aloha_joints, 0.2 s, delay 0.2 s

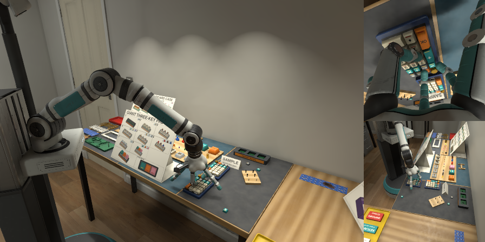R joints 23 52 76 13 49 -85, 682 -215 37, 13 14 -98, 58 79 18, 43, tips 0 -20 139, 111 -35 131, 20 27 147, -20 27 147, -113 -37 129. Torso joints 667. Base. Camera 387 -1035 644, 25 91 -34, 96 -27 -2
[0.400, 0.900, 1.334, 0.233, 0.859, -1.481, 0.27, 0.000, -0.020, 0.139, 0.111, -0.035, 0.131, 0.020, 0.027, 0.147, -0.020, 0.027, 0.147, -0.113, -0.037, 0.129, 0.667, 0.000, 0.000, 0.000]

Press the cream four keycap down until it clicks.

[0.387, 0.889, 1.312, 0.247, 0.905, -1.468, 0.44, 0.000, -0.059, 0.151, 0.114, -0.036, 0.128, 0.020, 0.027, 0.147, -0.020, 0.027, 0.147, -0.113, -0.036, 0.130, 0.666, 0.000, 0.000, 0.001]
